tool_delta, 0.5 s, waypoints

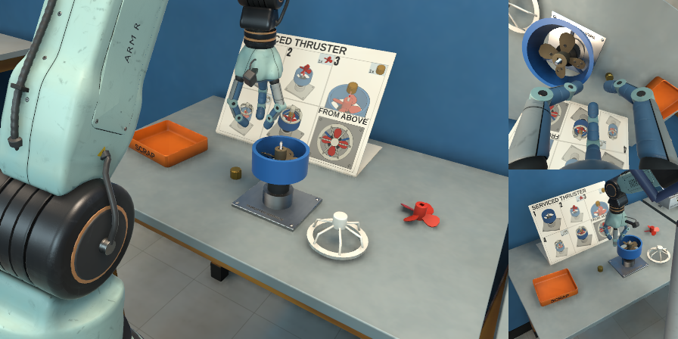R 15 347 798, 0 100 1, -75 -1 66, 36, tips 0 -26 146, 23 13 147, -23 13 146. Base. Camera 521, 1 51 86, 100 -2 0

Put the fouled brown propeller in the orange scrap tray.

R509431515500500500501t500500500i500500500m500500500 B500500500
